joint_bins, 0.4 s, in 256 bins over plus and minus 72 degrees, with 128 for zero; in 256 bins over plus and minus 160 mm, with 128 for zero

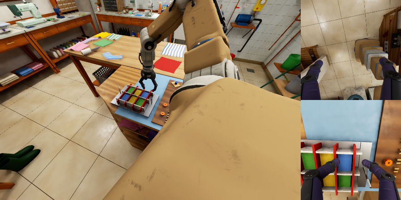R joints -39 126 5 108 -44 15 -58, 314 -489 94, -1 1 -100, -99 -12 1, 50, tips 0 -33 146, 0 33 147. L joints -18 146 36 111 -69 49 -122, 331 336 340, 0 0 -100, 0 -100 0, 126, tips 0 75 146, 0 -74 147. Torso joints 581. Base. Head -60 50. Camera 55 -67 566, 32 -55 -77, -87 -50 0

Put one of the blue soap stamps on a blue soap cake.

154 115 98 116 124 133 99 102 128 128 128 128 128 128 128 128 128 128 128 128 128 255 128 128 128 128 128 128 128 128 128 128 128 128
